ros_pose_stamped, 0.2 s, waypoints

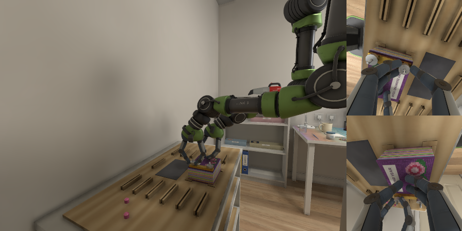R 450 45 87, 18 39 -90, -98 4 -19, 4, tips 0 -11 145, 12 10 147, -12 10 146. L 481 135 92, -1 0 -100, 98 21 -1, 18, tips 0 20 145, 12 -13 145, -12 -17 146. Base. Camera 241 731 357, 48 -87 -11, -88 -48 -3
right_pose: {position: {x: 0.4496, y: 0.0447, z: 0.0873}, orientation: {x: -0.690, y: 0.689, z: 0.074, w: 0.208}}
right_gripper: {position: 0.0037}
right_thumb: {thumb_x: 0.0000, thumb_y: -0.0108, thumb_z: 0.1454}
right_index: {index_x: 0.0115, index_y: 0.0102, index_z: 0.1465}
right_middle: {middle_x: -0.0115, middle_y: 0.0098, middle_z: 0.1464}
left_pose: {position: {x: 0.4813, y: 0.1351, z: 0.0917}, orientation: {x: -0.629, y: -0.777, z: 0.004, w: 0.003}}
left_gripper: {position: 0.0183}
left_thumb: {thumb_x: 0.0000, thumb_y: 0.0203, thumb_z: 0.1447}
left_index: {index_x: 0.0115, index_y: -0.0134, index_z: 0.1448}
left_middle: {middle_x: -0.0115, middle_y: -0.0168, middle_z: 0.1456}
base: {forward: 0.0000, left: 0.0000, turn_left: 0.000}

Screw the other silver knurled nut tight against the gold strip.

right_pose: {position: {x: 0.4481, y: 0.0431, z: 0.0792}, orientation: {x: -0.690, y: 0.690, z: 0.075, w: 0.205}}
right_gripper: {position: 0.0123}
right_thumb: {thumb_x: 0.0000, thumb_y: -0.0115, thumb_z: 0.1459}
right_index: {index_x: 0.0115, index_y: 0.0266, index_z: 0.1523}
right_middle: {middle_x: -0.0115, middle_y: 0.0102, middle_z: 0.1466}
left_pose: {position: {x: 0.4810, y: 0.1350, z: 0.0911}, orientation: {x: -0.374, y: -0.927, z: 0.005, w: 0.002}}
left_gripper: {position: 0.0189}
left_thumb: {thumb_x: 0.0000, thumb_y: 0.0200, thumb_z: 0.1444}
left_index: {index_x: 0.0115, index_y: -0.0148, index_z: 0.1448}
left_middle: {middle_x: -0.0115, middle_y: -0.0169, middle_z: 0.1453}
base: {forward: 0.0000, left: -0.0001, turn_left: 0.000}
